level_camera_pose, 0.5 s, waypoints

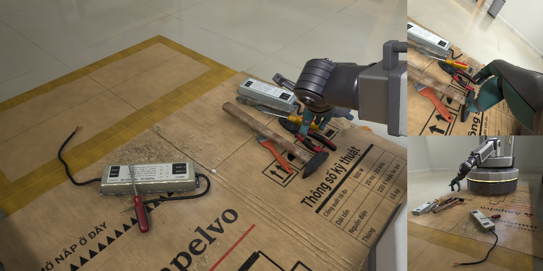R 266 531 595, -7 100 7, 75 1 66, 47, tips 15 19 122, 21 83 123, 4 78 123, -16 146 87, -37 119 84. Camera 655, 0 68 73, 100 0 0
R566633399493600507575501566047t500500500i500500500m500500500r500500500l500500500

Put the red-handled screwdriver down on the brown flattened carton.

R567658398493600507573500568047t500499500m500499500
